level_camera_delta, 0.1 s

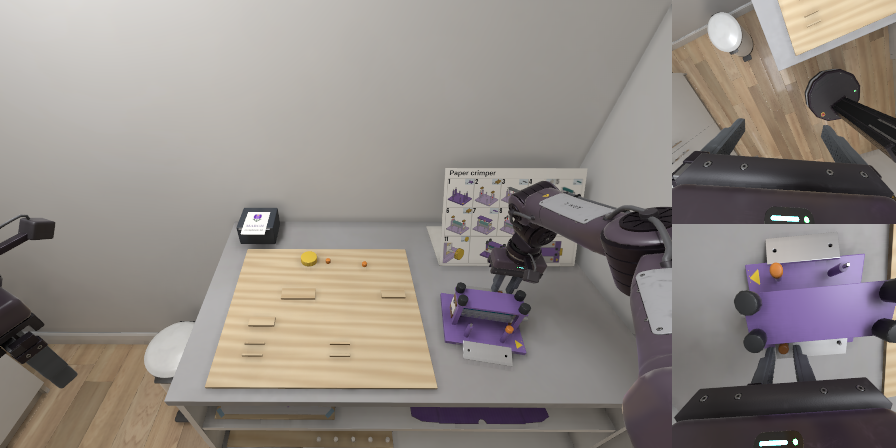R 430 651 518, 0 100 0, -99 0 17, 25. L -385 387 203, 0 100 0, 89 0 -45, 110. Base. Camera 738, 0 64 77, 100 0 0

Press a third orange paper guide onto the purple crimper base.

R496458497500498500500 L500500500500500500500 B500500500
